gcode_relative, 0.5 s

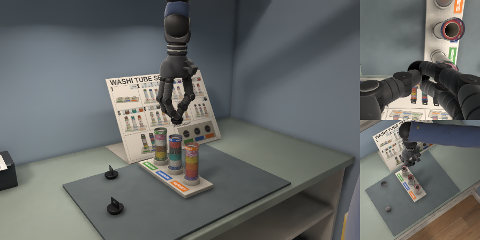R 906 -126 183, 0 0 -100, -12 99 0, 0, tips 0 -9 176, 15 9 178, -15 11 178. Base. Camera 80 304 442, 84 -45 -29, -47 -88 1

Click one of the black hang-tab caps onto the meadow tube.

G91 G1 X0.5 Y48.9 Z-6.2 A0.1 B-0.2 C1.8 S0.0
